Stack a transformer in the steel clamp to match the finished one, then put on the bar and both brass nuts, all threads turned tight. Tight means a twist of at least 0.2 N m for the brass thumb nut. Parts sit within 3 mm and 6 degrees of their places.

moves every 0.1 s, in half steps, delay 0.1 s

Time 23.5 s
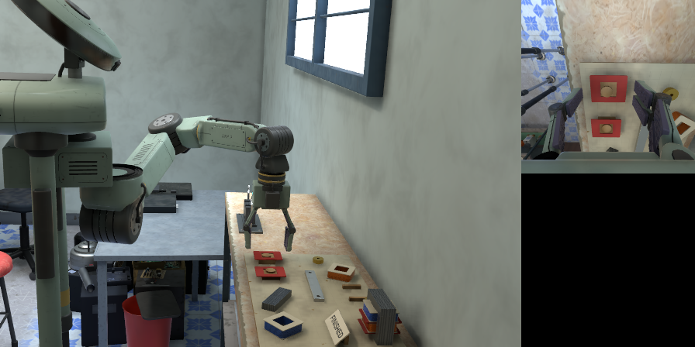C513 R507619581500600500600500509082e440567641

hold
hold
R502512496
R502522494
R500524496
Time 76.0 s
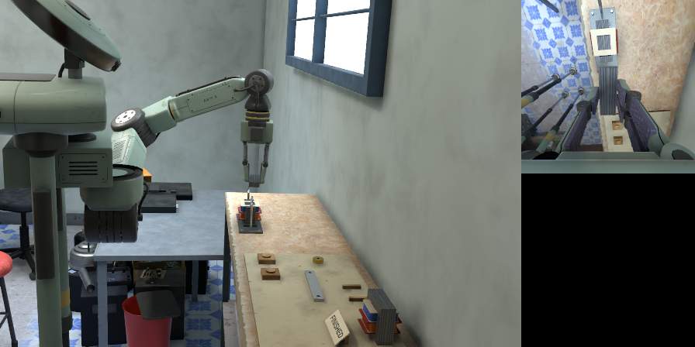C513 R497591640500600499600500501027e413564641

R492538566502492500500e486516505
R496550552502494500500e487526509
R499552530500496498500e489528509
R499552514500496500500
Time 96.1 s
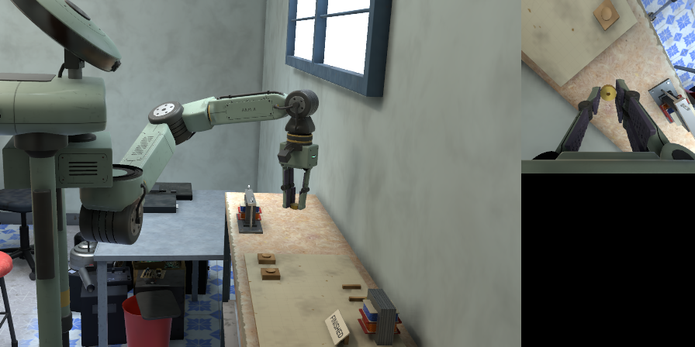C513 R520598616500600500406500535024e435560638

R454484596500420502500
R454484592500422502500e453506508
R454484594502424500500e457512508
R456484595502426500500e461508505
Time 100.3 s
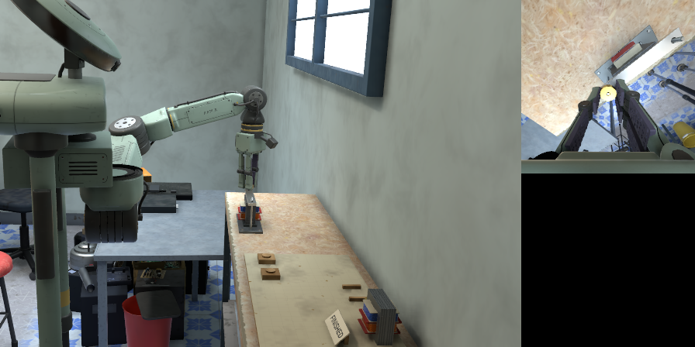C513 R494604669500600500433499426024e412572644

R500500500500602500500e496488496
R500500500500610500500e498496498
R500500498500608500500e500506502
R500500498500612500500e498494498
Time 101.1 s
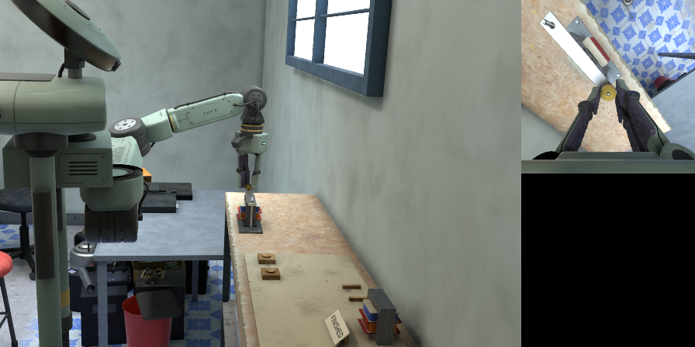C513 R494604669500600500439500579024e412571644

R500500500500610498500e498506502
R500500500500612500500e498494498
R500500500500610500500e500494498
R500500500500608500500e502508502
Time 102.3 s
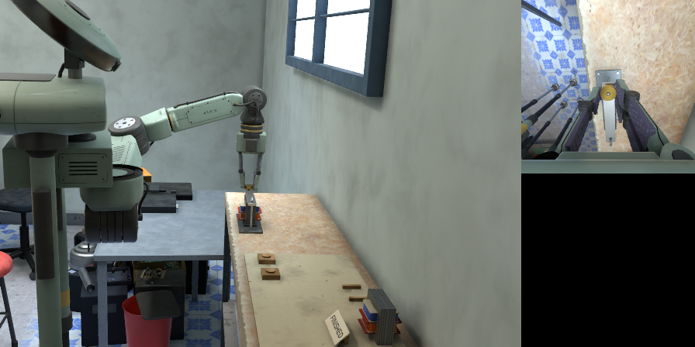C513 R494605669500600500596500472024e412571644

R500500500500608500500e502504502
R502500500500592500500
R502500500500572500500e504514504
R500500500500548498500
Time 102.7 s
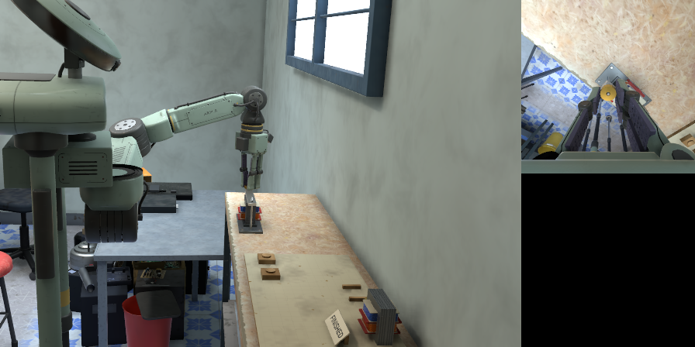C513 R494605669499600500560500420024e413573644

R500500500500528498500
hold
hold
hold
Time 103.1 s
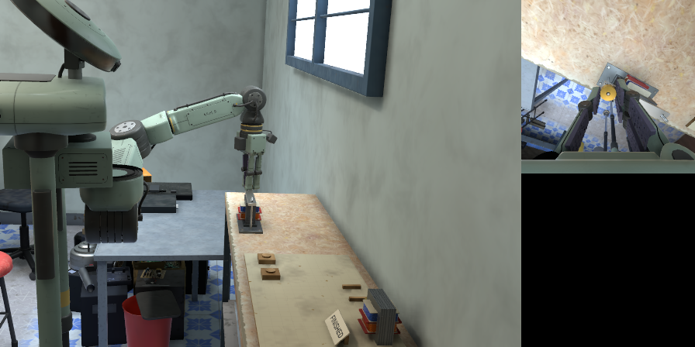C513 R494605669500600500554500416024e412574645

R502500500500494500510
R502500500500482500508
R500500500500460500500e496486496
R498500500500436500500
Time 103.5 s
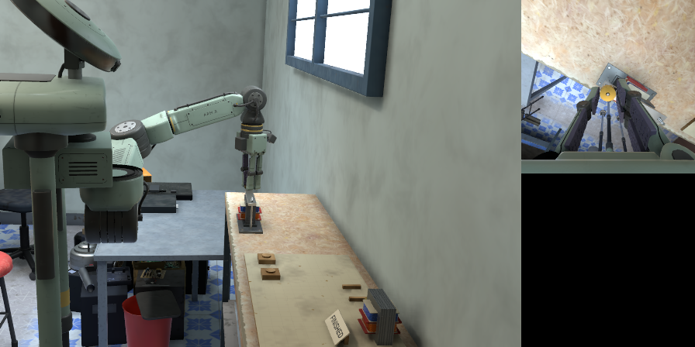C513 R494605669500600500571500430034e412573644

R498500500500412500500e495482494
R500500500500396500500
R500500500500388500500e497478492
R500500500500386500500e497474490
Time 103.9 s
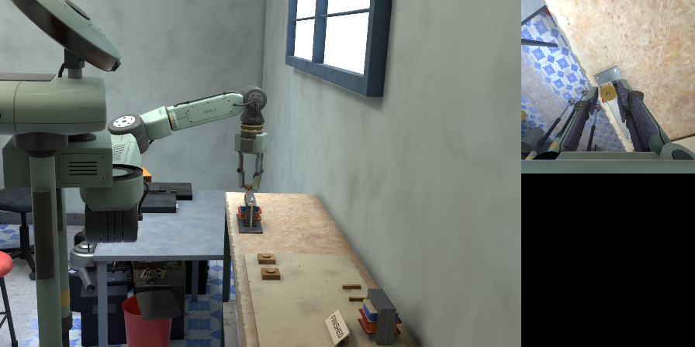C513 R494605669500600500600500500032e411569643

R500500500500388500500e497474490
R500500500500386500500
R500500500500388500500e498500500
R500500500500388500500
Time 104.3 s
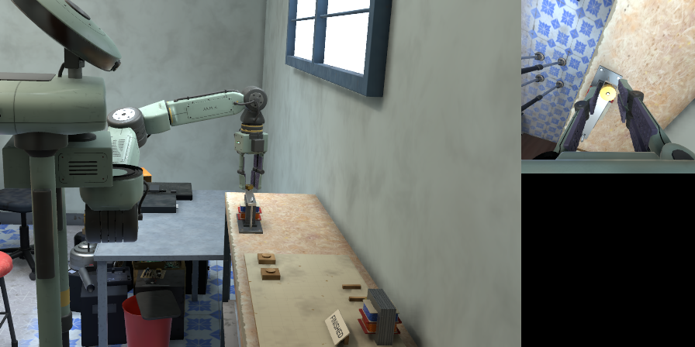C513 R494605669500600500565500576032e411565641

R500500500500388500500e500502500
R500500500500386500500
R500500500500386500500e500502500
R500500500500388500500e502508504
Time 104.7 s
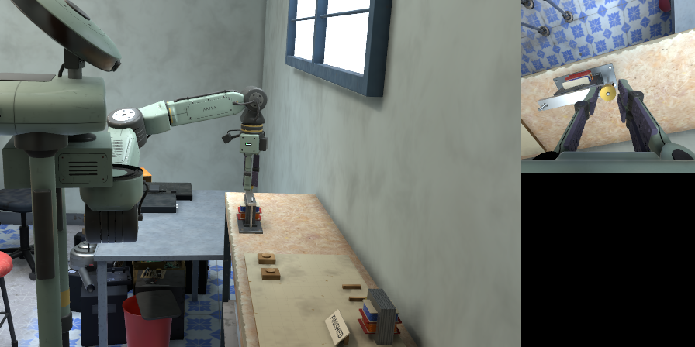C513 R494605669500600500486500599032e411565641

R500500500500386500500
R500500500500386500500e500504502
R500500500500386500500
R502500500500388500500
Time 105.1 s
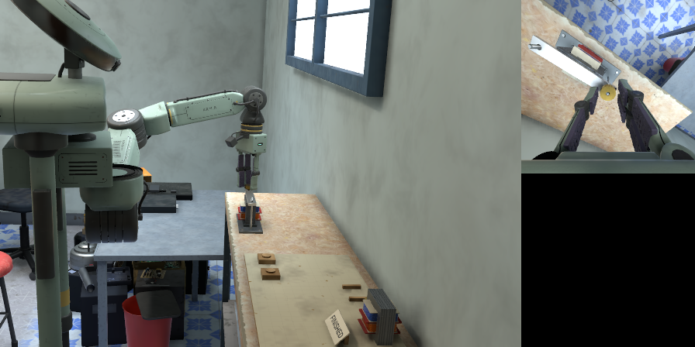C513 R494605669500600500416500554032e411566642

R500500500500386500500e500502500
R500500500500386500500
R500500500500388500500e502504502
R500498500500388500500
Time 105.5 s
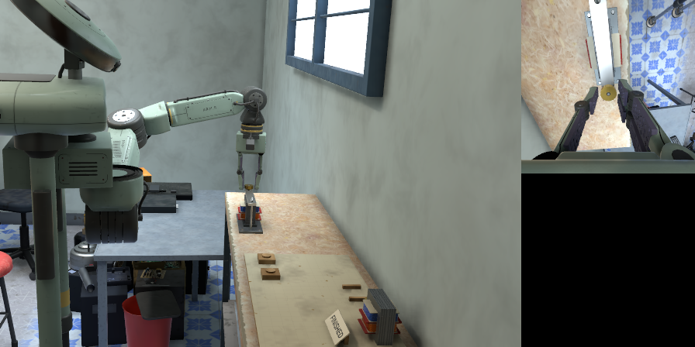C513 R494605669500600500404500471032e411566641

R500500500500386500500
R500500500500392500500e500502502
R500500500500406500500
R500502500500424500490
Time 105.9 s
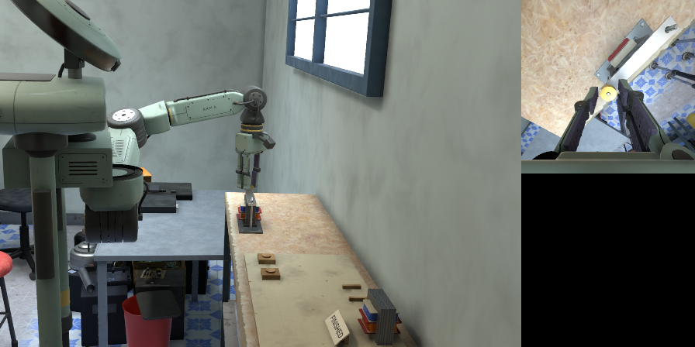C513 R494605669500600500444500417032e411565641

R500500500500450500500
R500500500500474500500
R500500500500496500500
R500500500500514500500
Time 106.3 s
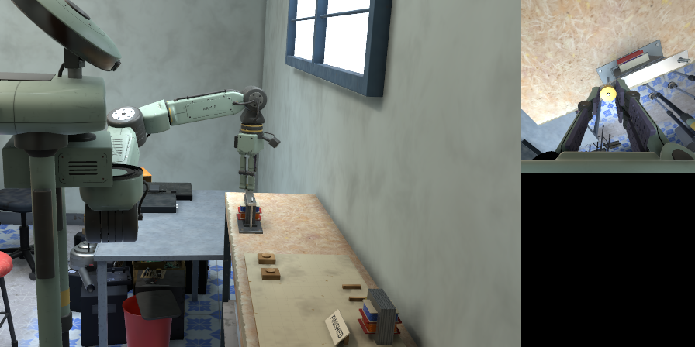C513 R494605669500600500465500406025e411564641

R500500500500540500500
R500500500500564500497
R500500500500588500500e503516506
R500500500500606500500
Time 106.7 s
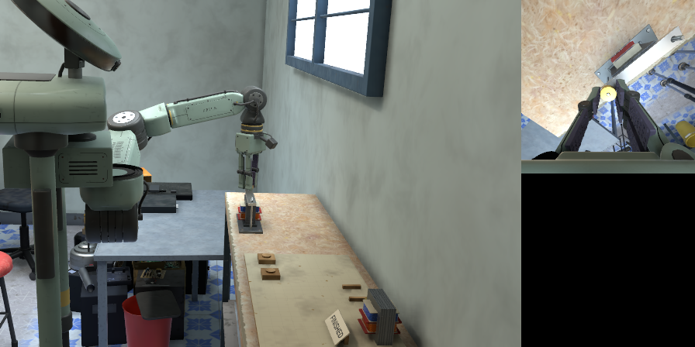C513 R494605669500600500427500432025e411568642

R500500500500610500500e505522508
R500500500500614500500
R500500500500614500500e504510504
R500500500500614500500e498492498
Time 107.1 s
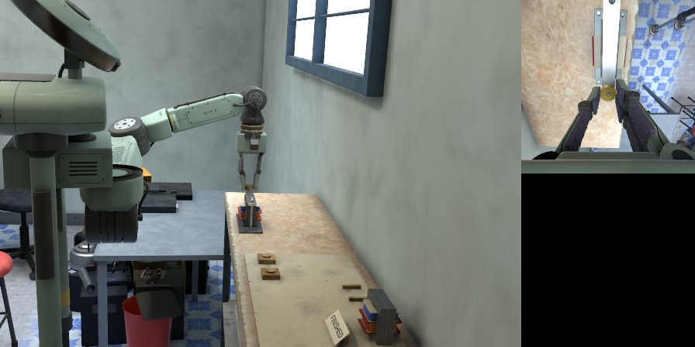C513 R494605669500600500401500510025e412572644

R500500500500612500500e498500500
R500500500500614500500e500506502
R500500500500614500500e498494498
R500500500500614500500e498496498
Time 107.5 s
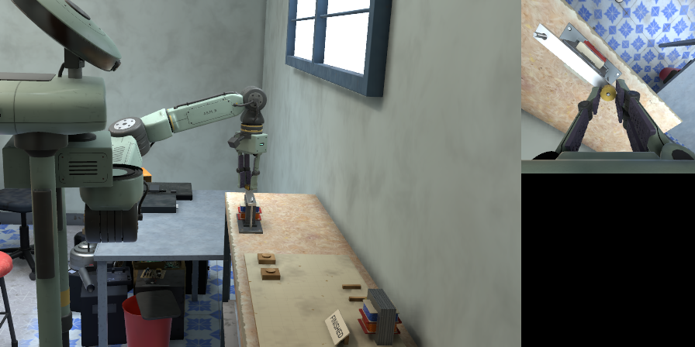C513 R494605669500600500451500587025e412571644

R500500500500616500500e500500500
R500500500500612500500e498496498
R500500500500614500500e500502500
R500500500498616500500e502506502
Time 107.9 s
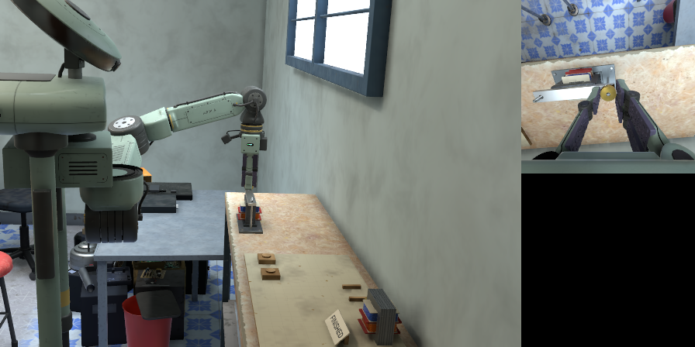C513 R494605669500600500535500594025e412571644

R500500500498616500500e500498500
R500500500500612500500e500500500
R500500500500614500500e502508502
R500500500500616500500e498496498
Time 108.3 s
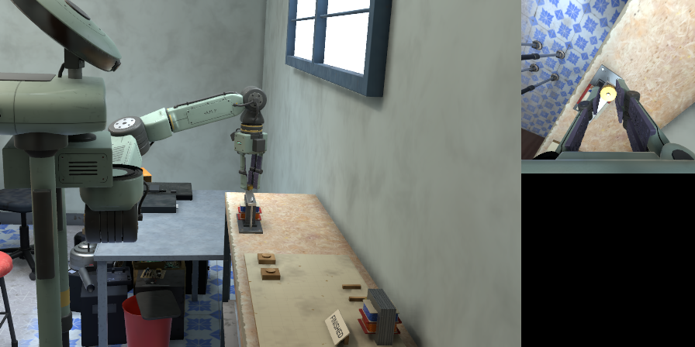C513 R494605669500600500594500535025e412572644

R500500500500612500500e498494498
R500500500500614500500e502510504
R500500500498614500500e500498500
R500500500498612500500e498494498
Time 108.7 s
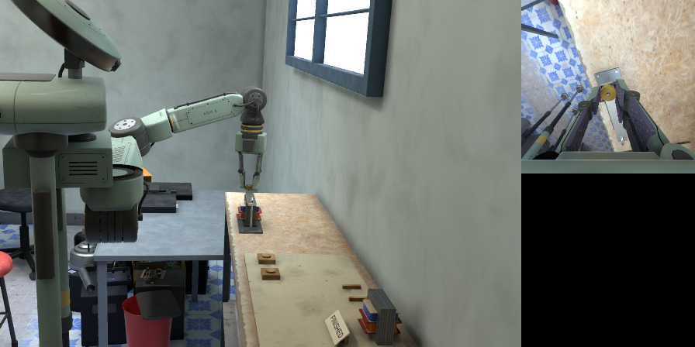C513 R494605669500600500588500452025e412571644

R500500500500596500500
R500500500500578500500e502514504
R500500500500552500500
R500500500500528500500
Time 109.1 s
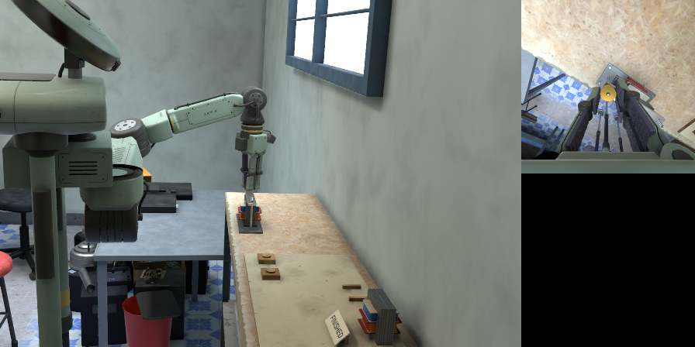C513 R494605669500600500554500416025e412573644

R500500500500512500500
hold
hold
R500500500500492500507
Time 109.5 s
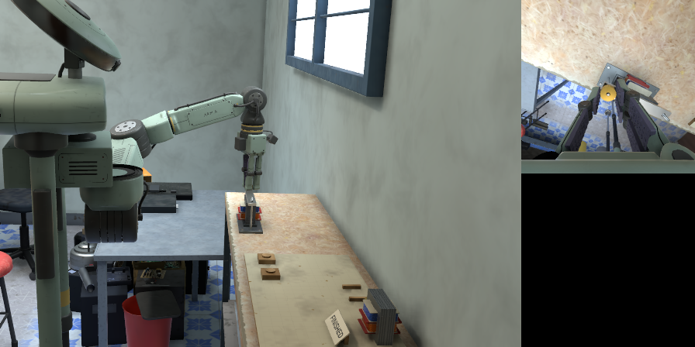C513 R494605669500600500551500414025e413573645

R500500500500480500500
R500500500500458500500e496488496
R500500500500436500500
R498500500500412500500e495482494
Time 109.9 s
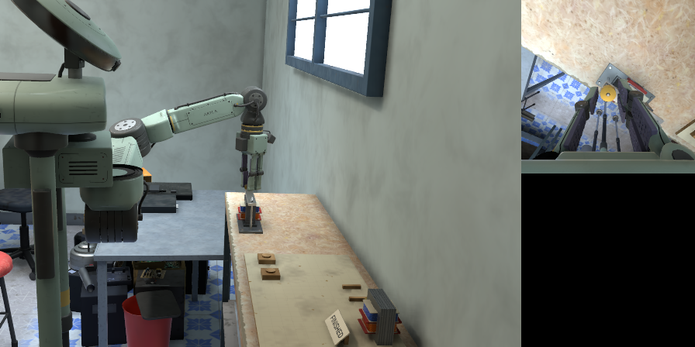C513 R494605669500600500574500433032e412572644

R498500500500394500500
R500500500500388500500e495476490
R500500500500388500500
R500500500500386500500e495472488
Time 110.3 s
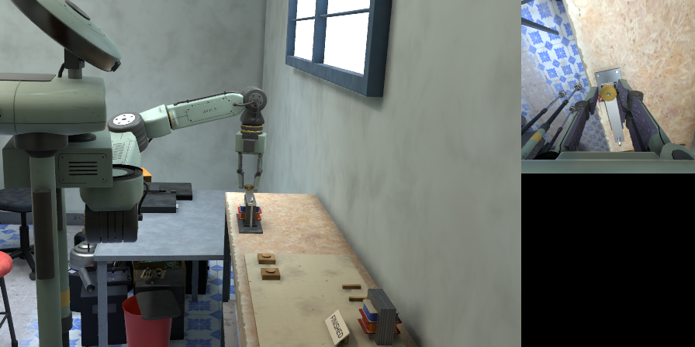C513 R494605669500600500600500509032e411567642

R500500500500386500500e497486494
R500498500500384500500
R500500500500386500500e500500500
R500500500500388500500e500508504
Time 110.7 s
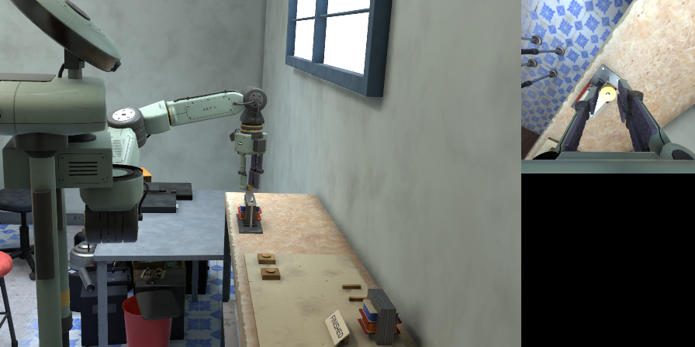C513 R494605669500600500558500582032e411565641

R500500500500386500500
R500500500500388500500e500502502
R500500498500388500500
R500500498500386500500
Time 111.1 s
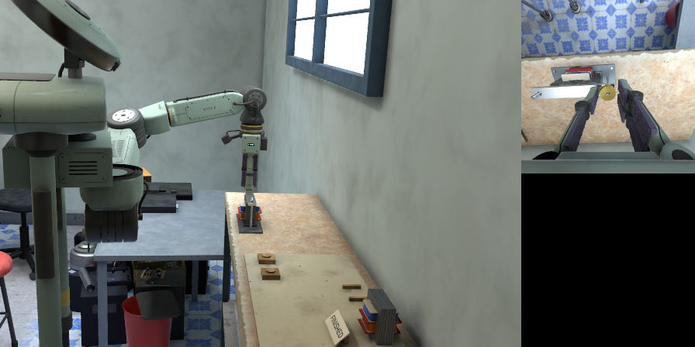C513 R494605669500600500476500597032e411565641

R500500500500386502500e502508502
R500500502500386500500
R502502502500384500500e500502500
R500500500500384500500e500498500
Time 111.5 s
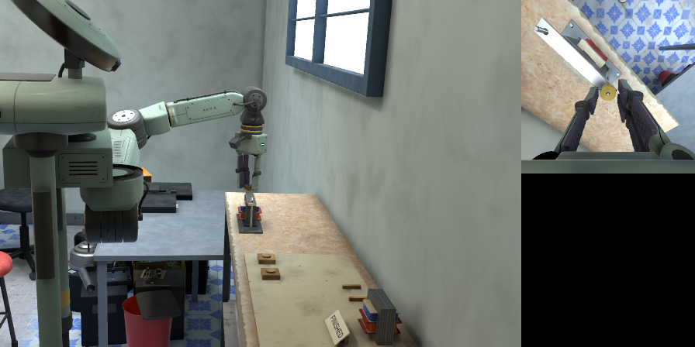C513 R494605669500600500406500535032e411565641

R500500498500386500500
R500500500500388500500e500504502
R500500500500384500500
R500500500500388500500e500498498
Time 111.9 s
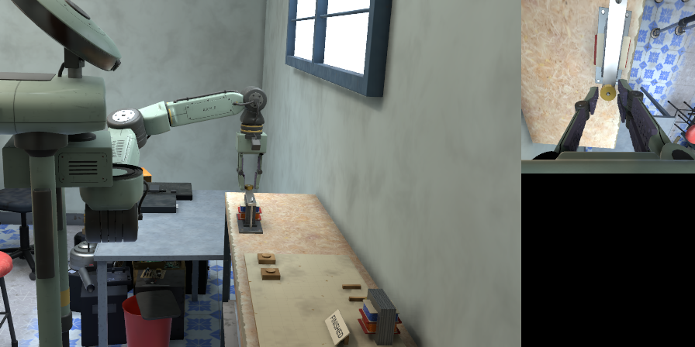C513 R494605669500600500408500461032e411565641

R500498500500390500500e502502500
R500500500500404500500
R500500500500424500491
R500500500500450500500
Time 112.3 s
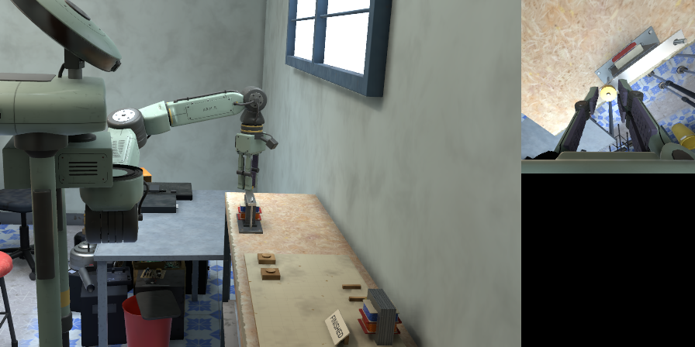C513 R494605669500600500456500410031e411565641

R500500502500472500500
R500500502500496500500
R500500500500516500500
R500500500500540500500e500504502
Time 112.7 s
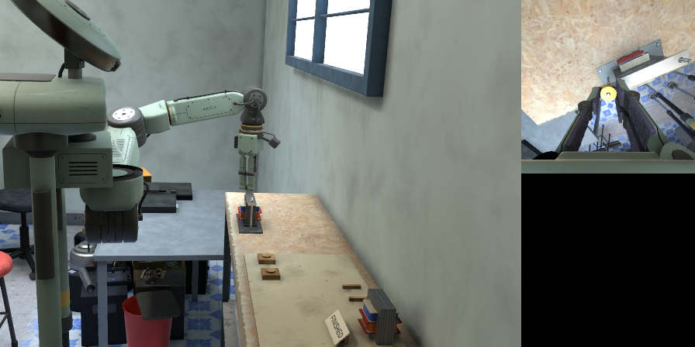C513 R494605669500600500462500407024e411565641

R500500500500564500500
R500500500500586500500
R500500500500606500500e503522508
R500500500500612500500
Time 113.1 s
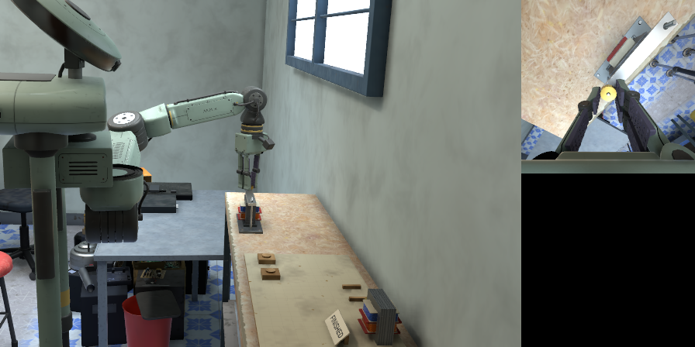C513 R494605669500600500410500456025e411568643

R500500500500614500500e503522508
R500500500500614500500e501516506
R500500500500612500500e498496498
R500500500500614500500e498496498
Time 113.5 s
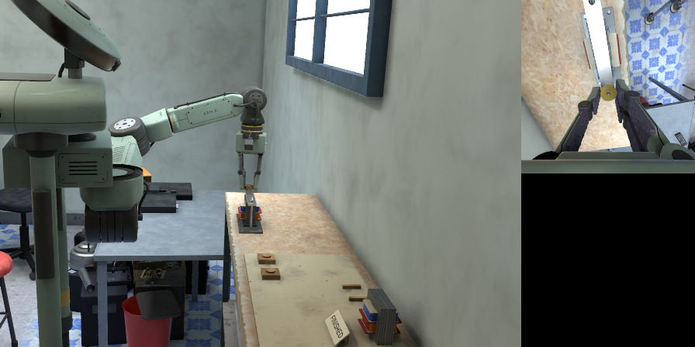C513 R494605669500600500408500540024e412571644

R498500500500612500500
R498500500500614500500e498498500
R498500500500612500500e494488496
R500500502500614500500
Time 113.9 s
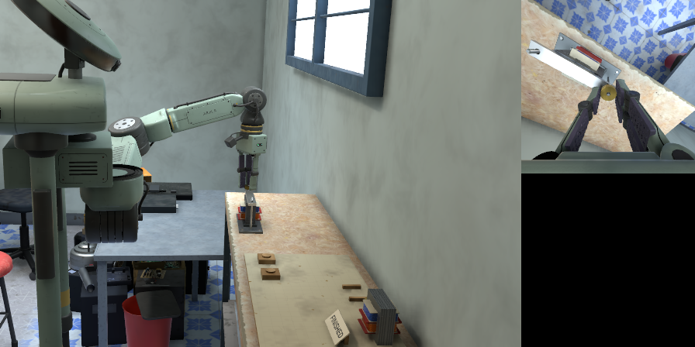C513 R494605669500600500460500592024e411571644

R500500502500614500500e500500500
R500502502500616500500e498494498
R498502502500614500497e502504502
R498502502500612500500e502498500
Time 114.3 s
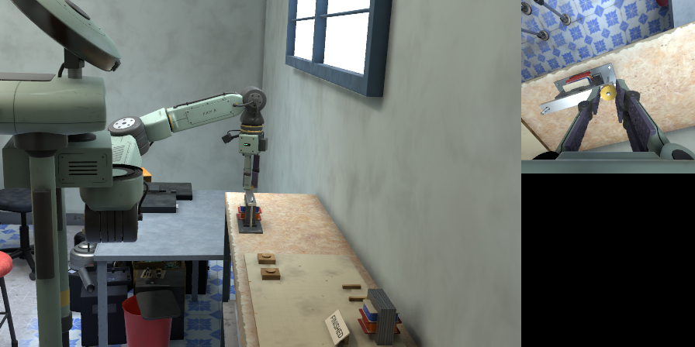C513 R494605669500600500543500590025e412572644

R500502502500614500500e498494498
R500502502500614500500
R500502502500616500500e500500500
R500502502502612500500e496488496
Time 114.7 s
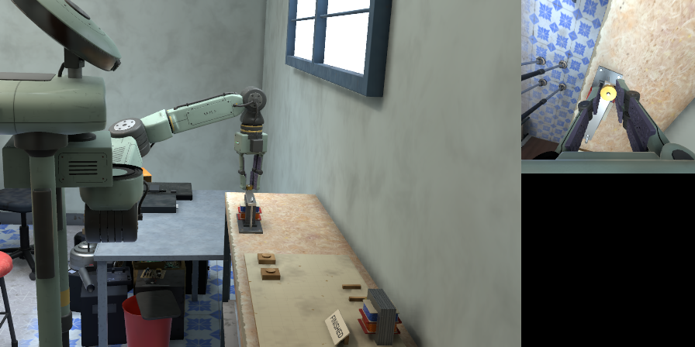C513 R494605669500600499599500514024e412572644

R500502502502612500500e500502500
R500502502500612500500e500502500
R500502502500610500500e498494498
R500502502500594500500
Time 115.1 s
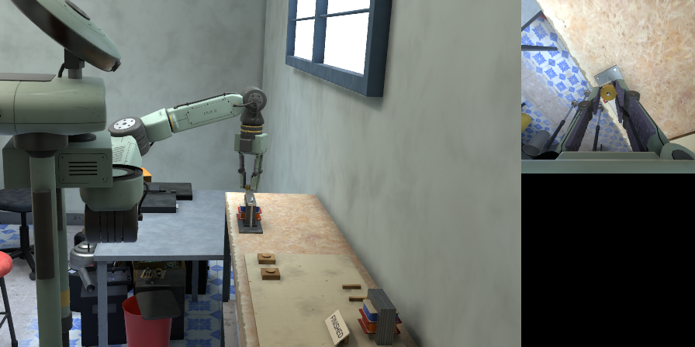C513 R494605669500600500583500444024e412571644

R500502502500578500500e502506502
R500502500500550500500
R500500500500526500500
R500500500500512500500
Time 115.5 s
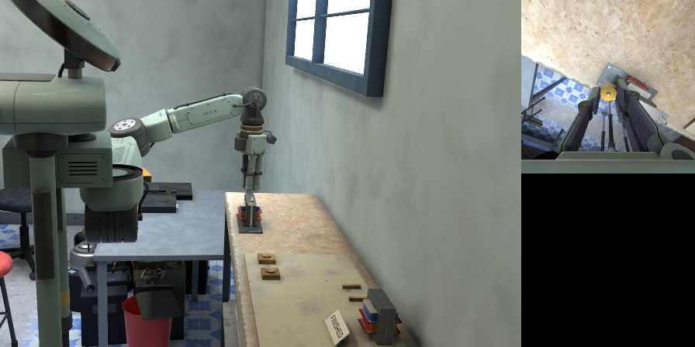C513 R494605669500600500554500416024e412572644

hold
hold
R500500502500492500507
R500500502500480500500
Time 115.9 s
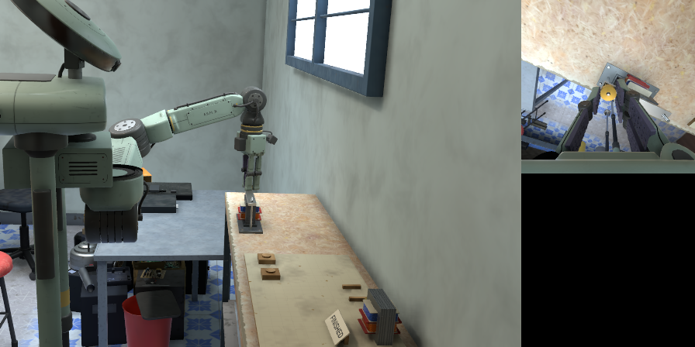C513 R494605670500600500555500417028e412573644

R500500500500458500500
R500500498500436500500e496486496
R500500500500414500500e495478492
R500500500500396500500
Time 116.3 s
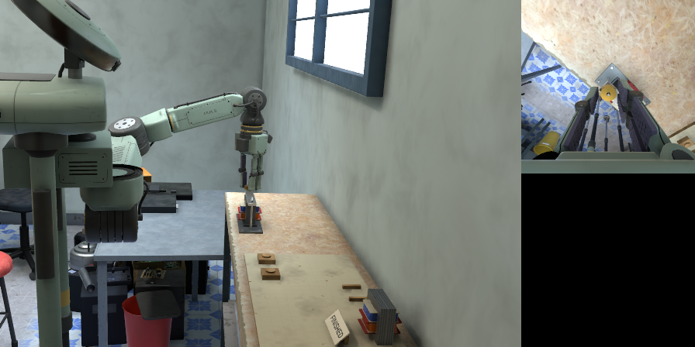C513 R494605669500600500591500458031e411570643

R500500500500390500500e495474490
R500500500500386500500
R500500500500384500500
R500500500500388500500e498496498
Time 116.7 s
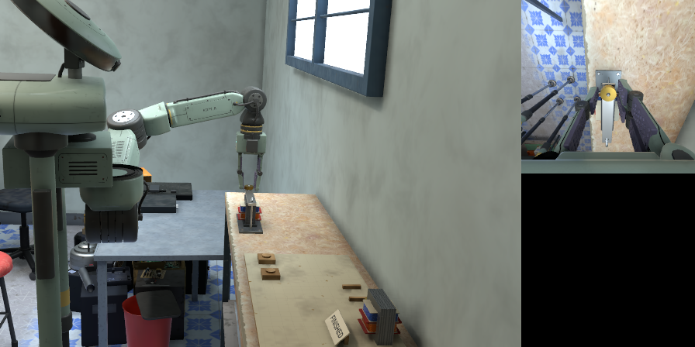C513 R494605669500600500591500541031e411566641

R500500500500386500500
R500500500500386500500e500500500
R500500500500388500500
R500500500500386500500
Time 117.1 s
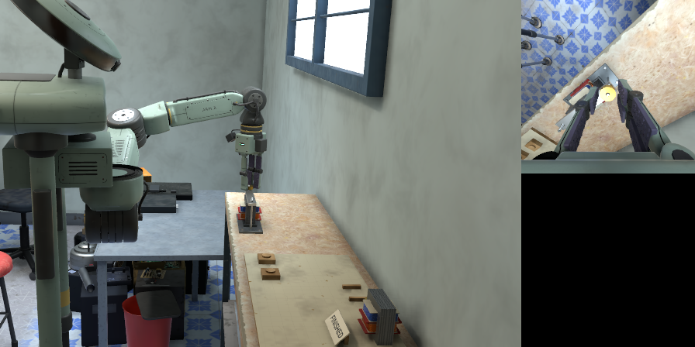C513 R494605669500600500528500596031e410565641

R500500500500386502500e502506502
R500500498500386500500
R500502500500388500500e500500500
R498498500500388500500e500502502
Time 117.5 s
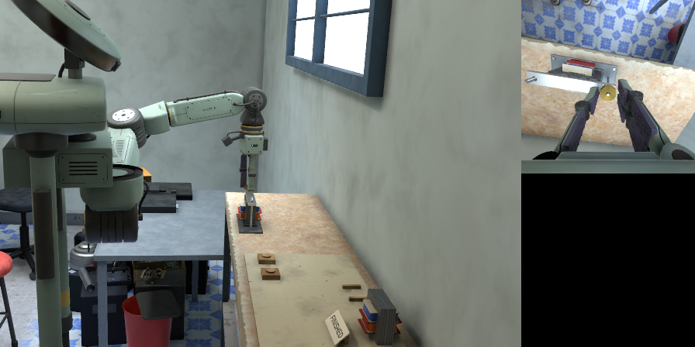C513 R494605669500600500454500589031e411565641

R500500500500388500500
R502500500500386500500e502506502
R500500500500386500500
R500500500500386500500e502502500
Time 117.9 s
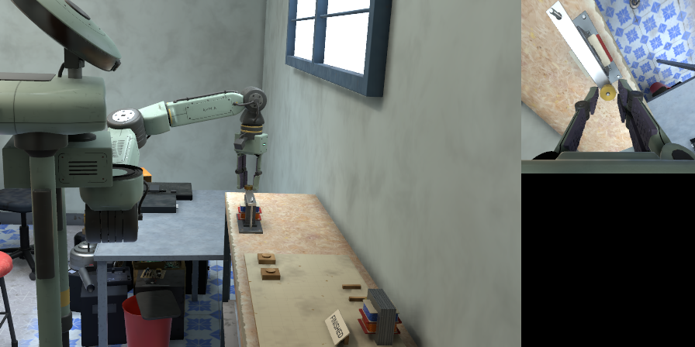C513 R494605669500600500401500514031e411566641

R500500500500386500500
R500500500500386500500
R500500500500386500500e502506504
R500500500500388500500
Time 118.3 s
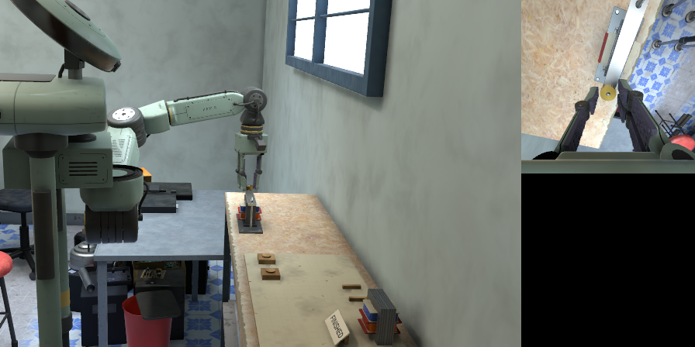C513 R494605669500600500425500434031e411565641

R500502502500402500500
R500500500500422500491
R500498500500448500500e500500500
R500500500500474500500
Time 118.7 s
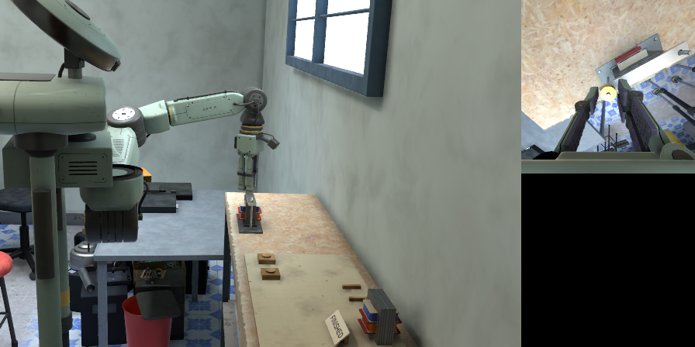C513 R494605669500600500464500407028e411565641

R500500500500496500500
R500500500500516500500
R500500500500540500500
R500500500500564500500
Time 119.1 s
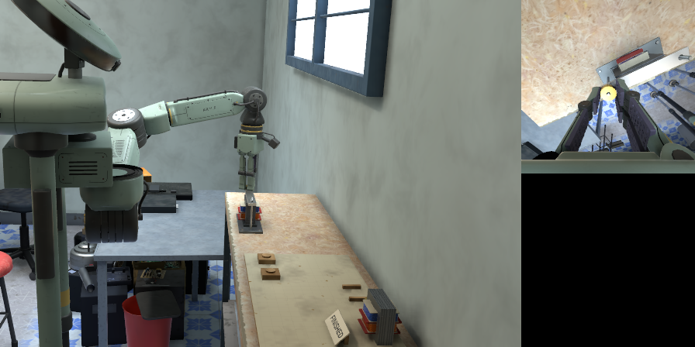C513 R494605669500600500454500411024e411566642

R500500500500588500500e501518506
R500502500500606500500
R500502500500612500500e503522508
R500502500500612500500
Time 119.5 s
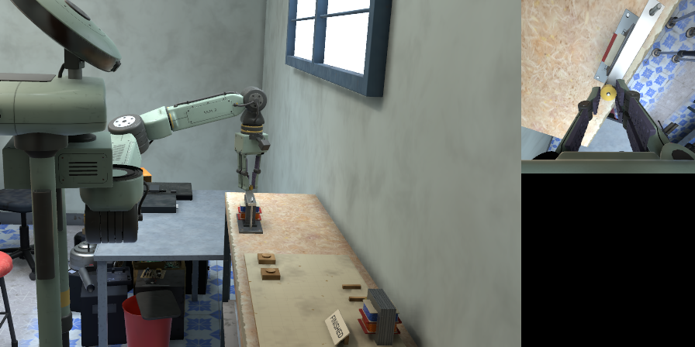C513 R494605669500600500406500466024e412571643

R500502500500612500500e498500500
R498502500500614500500e496492498
R498502500500614500500
R498502500500612500500e498500500
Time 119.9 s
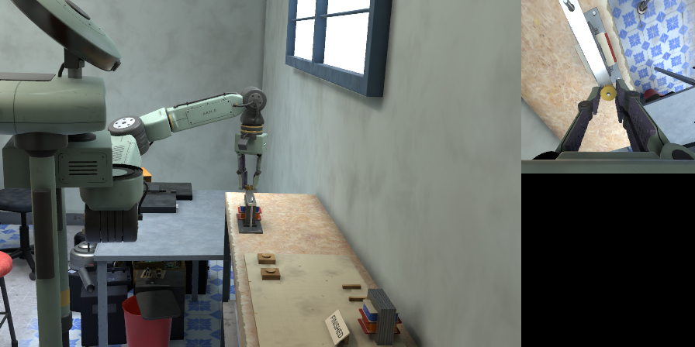C513 R494605669500600500413500549024e412572644

R498502500500614500500e498488496
R498502500500616502500
R498502502500616502500e504506502
R498502502500614500500e498492498
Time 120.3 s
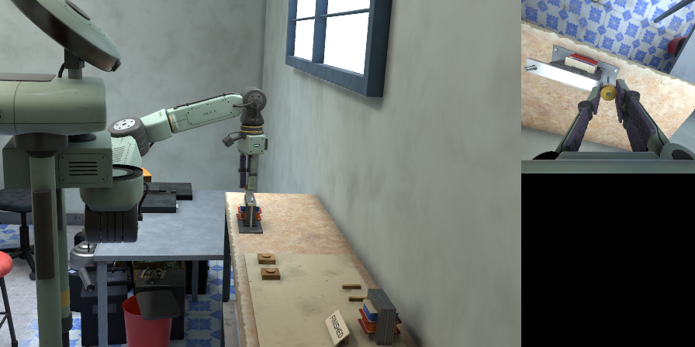C513 R494605669500600500481500598024e412572644

R498502502500614500500e498500500
R500502502500614500500e500498500
R500502502500614500500e500494498
R500502502500614500500
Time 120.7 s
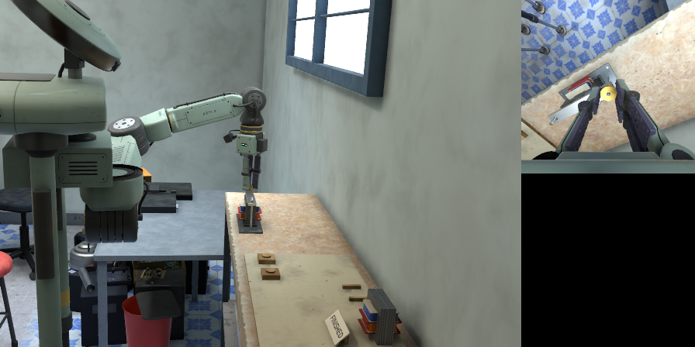C513 R494605669500600500570500572024e411571644

R500500502500614500500e502504502
R500502502500614500500e496488496
R500502502502614500500
R500502502500614500500e502508502
